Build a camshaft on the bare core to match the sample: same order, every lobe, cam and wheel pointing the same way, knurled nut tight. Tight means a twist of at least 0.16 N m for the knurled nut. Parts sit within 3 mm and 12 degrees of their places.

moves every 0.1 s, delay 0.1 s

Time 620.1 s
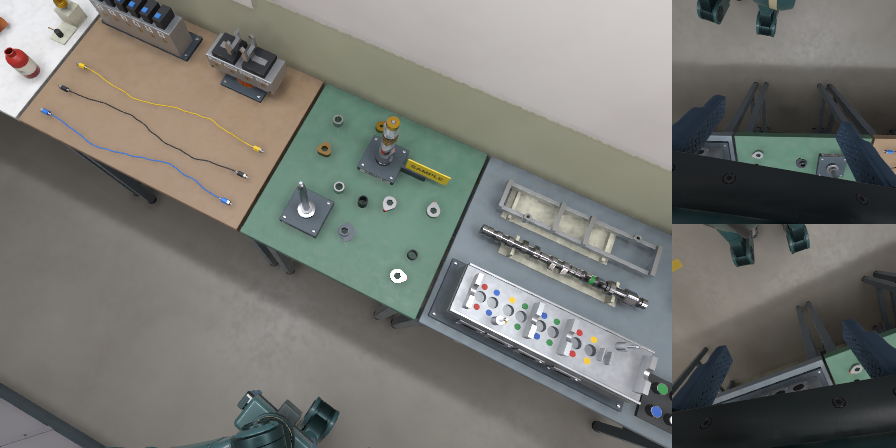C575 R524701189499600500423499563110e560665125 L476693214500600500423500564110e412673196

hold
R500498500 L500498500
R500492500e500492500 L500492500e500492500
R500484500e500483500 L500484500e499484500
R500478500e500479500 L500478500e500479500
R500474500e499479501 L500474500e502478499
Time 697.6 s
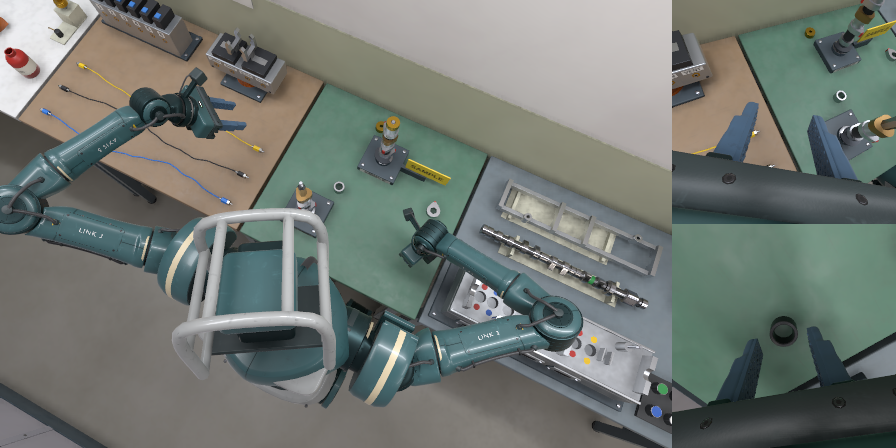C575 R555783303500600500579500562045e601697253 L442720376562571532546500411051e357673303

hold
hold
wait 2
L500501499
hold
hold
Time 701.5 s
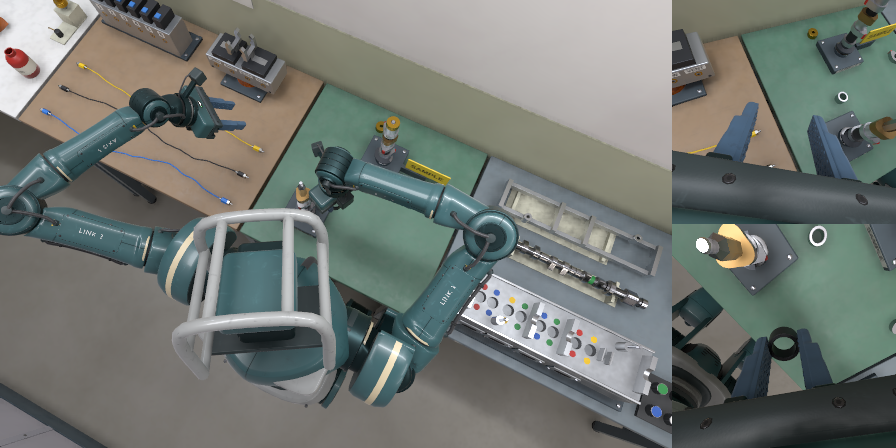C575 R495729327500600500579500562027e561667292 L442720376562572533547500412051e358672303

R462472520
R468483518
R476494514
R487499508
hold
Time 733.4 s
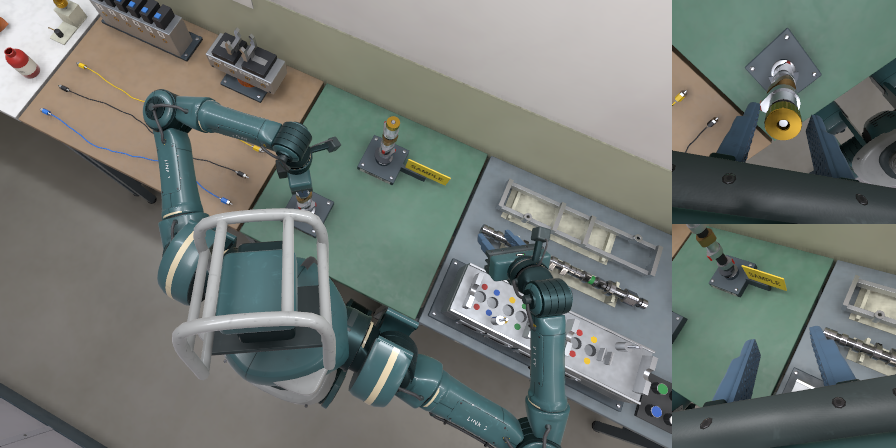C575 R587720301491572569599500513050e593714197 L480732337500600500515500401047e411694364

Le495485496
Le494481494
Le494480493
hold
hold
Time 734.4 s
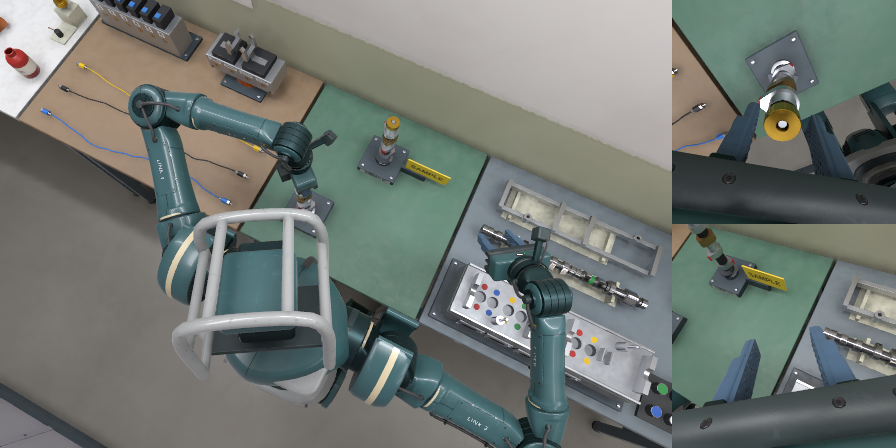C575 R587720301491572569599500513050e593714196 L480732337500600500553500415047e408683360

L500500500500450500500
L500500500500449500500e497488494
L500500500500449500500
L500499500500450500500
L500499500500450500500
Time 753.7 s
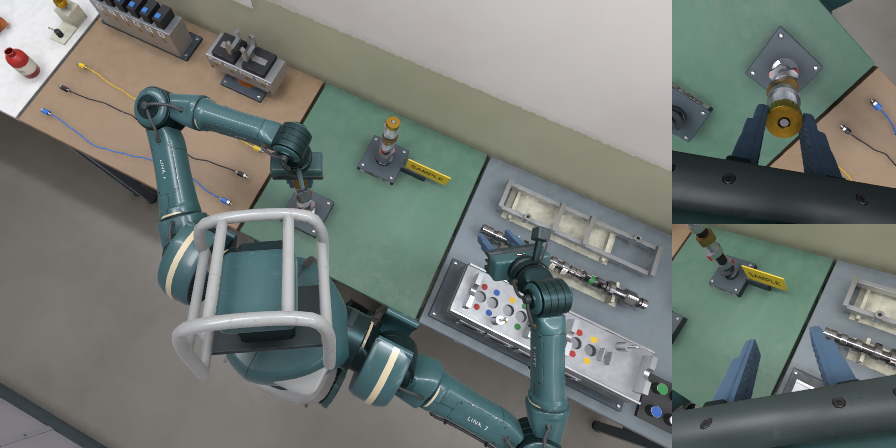C575 R587720301491572569599500513050e593714196 L479733337500600500402500522032e409691363

L500501499500551499500e502508502
L500501499500551499500
L500501499500550500500
L500501499500551500500
L500501500500551500500e502508502
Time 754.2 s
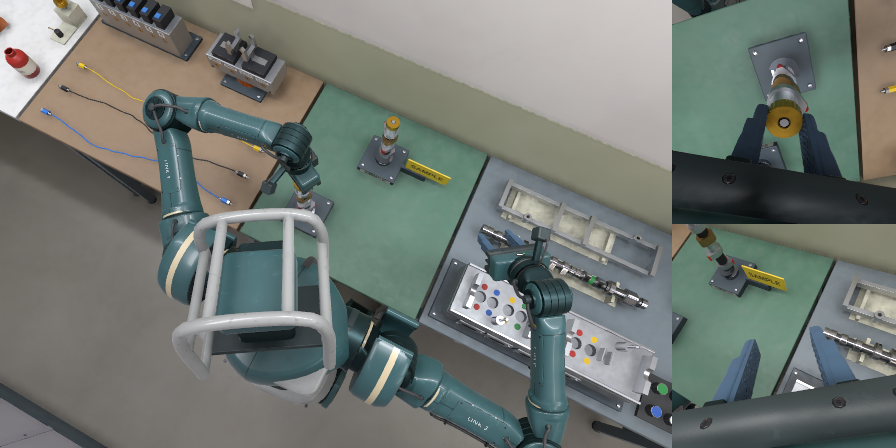C575 R587720301491572569599500513050e593714196 L479733337500600500462500593032e411696364

L499501500500547500513
L499501500500529500500
hold
hold
L501500500500500500500
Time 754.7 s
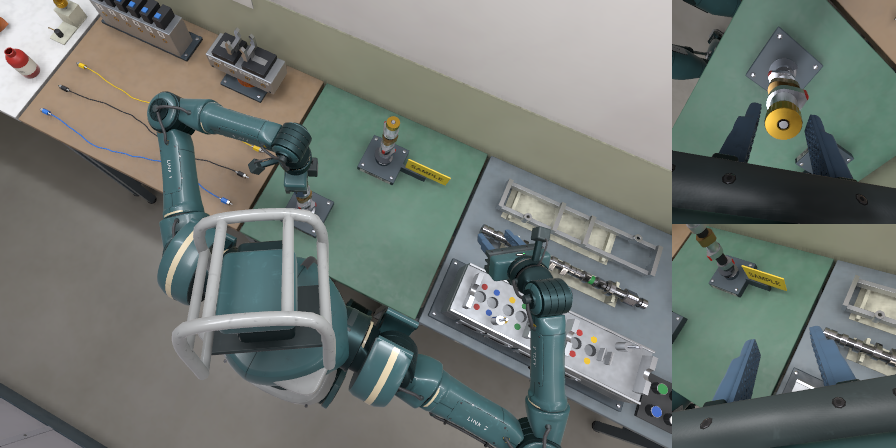C575 R587720301491572569599500513050e593714196 L479733337500600500506500600045e412698365

hold
L500500500
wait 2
L500500500500479500500
L500500500500457500500
L500500500500450500500e496488497
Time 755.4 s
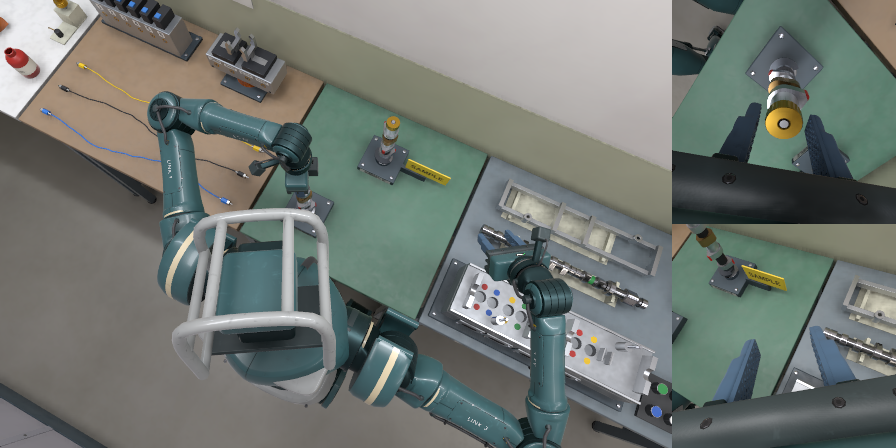C575 R587720301491572569599500513050e593714196 L479733337500600500484500599045e411697364

L500500500500450500500
L500500500500449500500
L500500500500449499500
L500500500500450499500
L500499500500450500500e496489497
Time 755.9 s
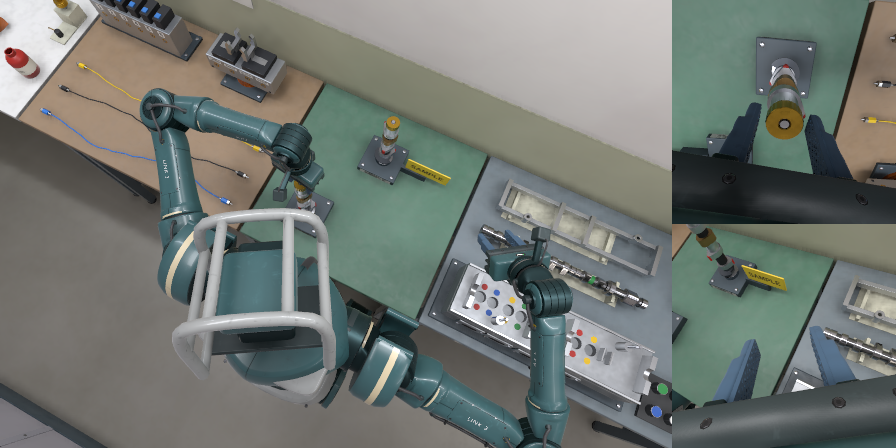C575 R587720301491572569599500513050e593714196 L479733337500600501410500544045e410692363

L500500500499449500500
L500500500499449500500
L500500500500450500500
L500500500500450500500e497489496
L500500500500450500500
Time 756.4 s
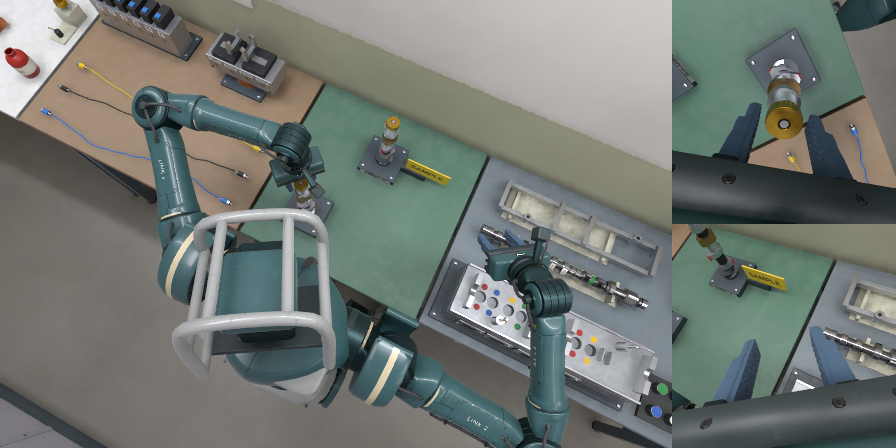C575 R587720301491572569599500513050e593714196 L479733337500600500412500452045e408686361

L500499500500449500500
L500500500500449499500e497491496
L500500500500450499500
L500500500500450500500e498488495
L500500500499449500500
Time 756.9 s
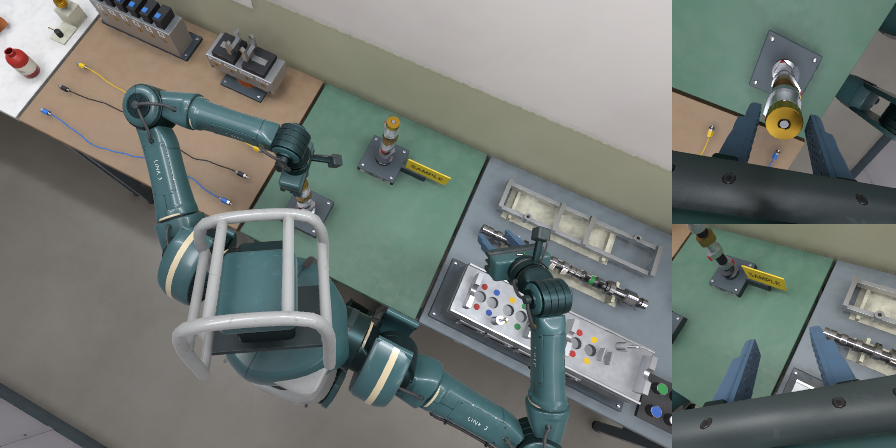C575 R587720301491572569599500513050e593714196 L479733337500600500489500401045e407681359

L500499500499449500500
L500499500500450500500
L500500500500450500500e498488494
L500500500500450500500
L500500500500450500500
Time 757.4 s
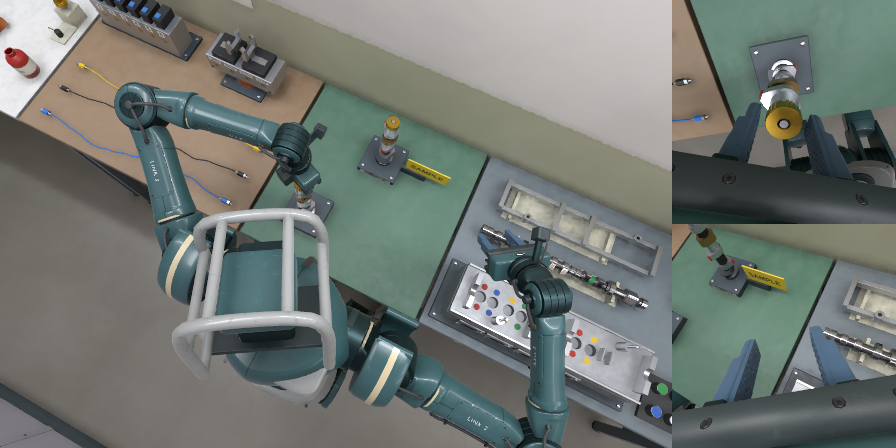C575 R587720301491572569599500513050e593714196 L479733337500600500575500434045e406675356

L500500500499449500500
L500500500499449500500e499487493
L500500500500450500500
L500500499500450500500
L500500500499450500500
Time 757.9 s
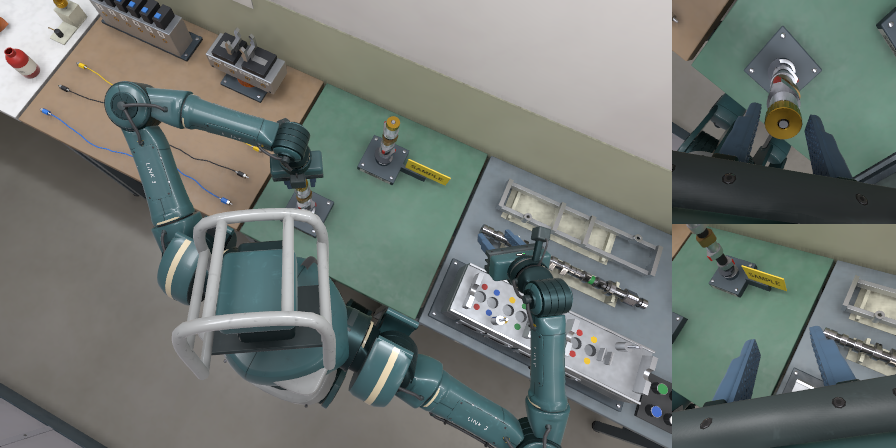C575 R587720301491572569599500513050e593714196 L479733337500600500597500524045e405669353

L500499500499450500500e500487491
L500499500500453500500
L500500500500471500500
L500500500500490500500
hold
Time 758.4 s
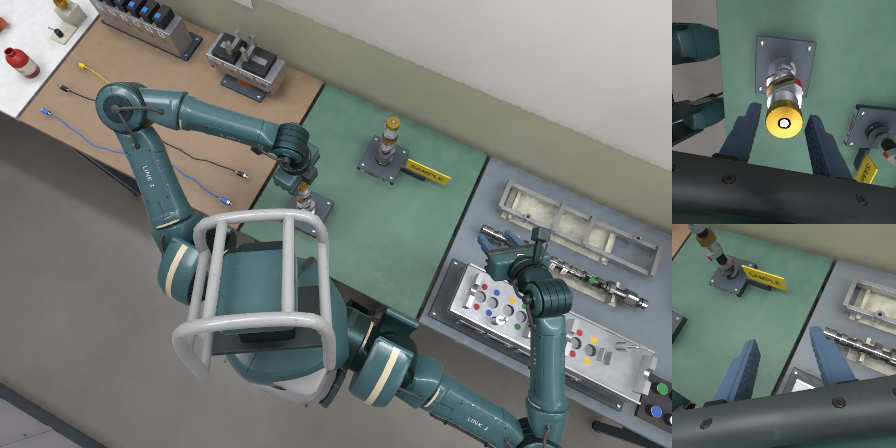C575 R587720301491572569599500513050e593714196 L479733337500600500556500583045e405664350

L500500500500500500478
hold
hold
hold
hold
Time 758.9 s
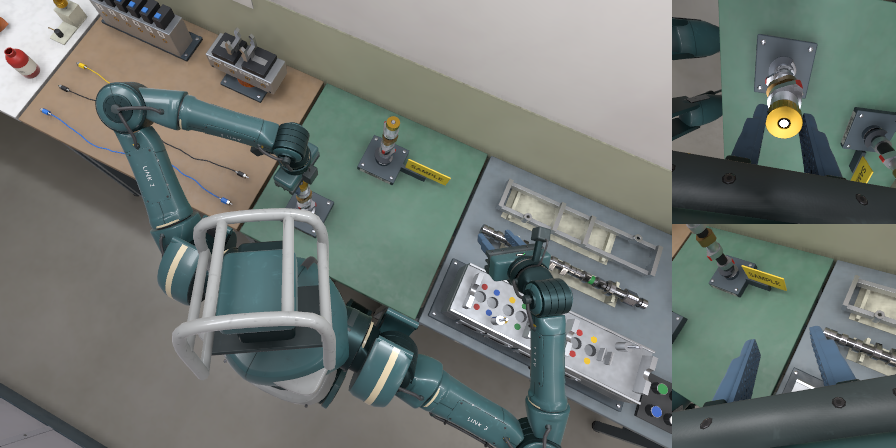C575 R587720301491572569599500513050e593714196 L479733337500600500555500584032e405664350

hold
L500500500500522500500
L500500500500543500500
L500500500501550500500
L500500500501550500500e500510506
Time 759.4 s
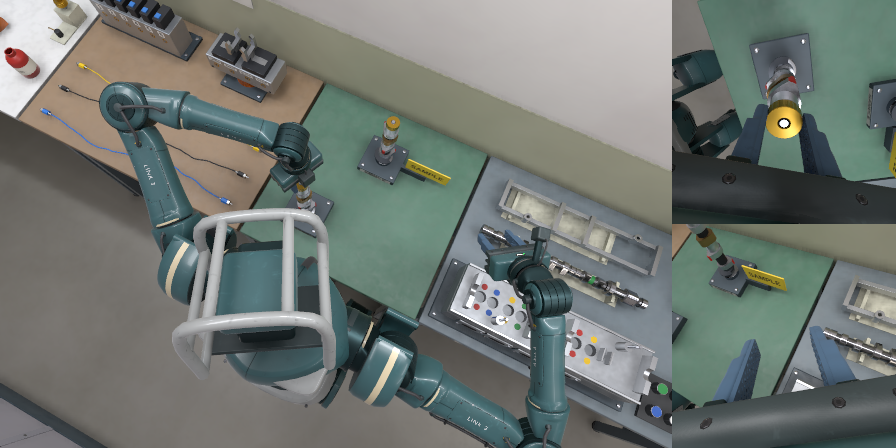C575 R587720301491572569599500513050e593714196 L479733337500600500589500546032e405669353

L500500500501550500500
L500500500501550500500
L500500500501551500500
L500500500501551500500e500509506
L500501500501550499500
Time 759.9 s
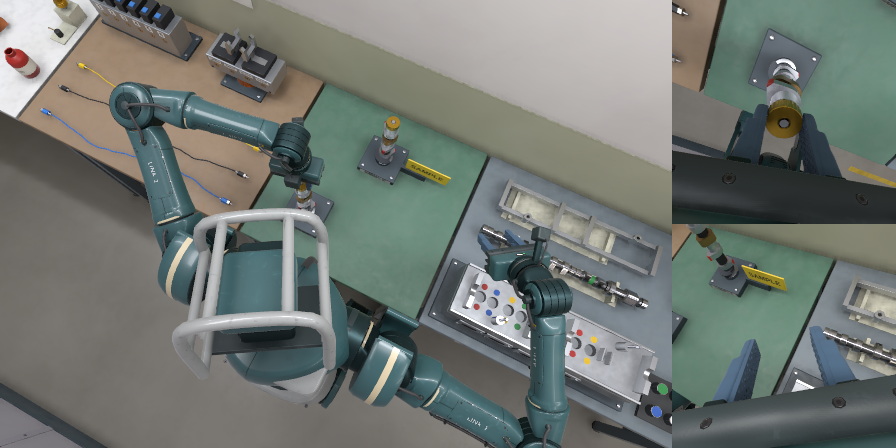C575 R587720301491572569599500513050e593714197 L479733337500600500589500454032e406675356

L500501500501550499500
L500501500500551500500
L500501500500551500500e501509504
L500501500500551500500
L500501500500550500500
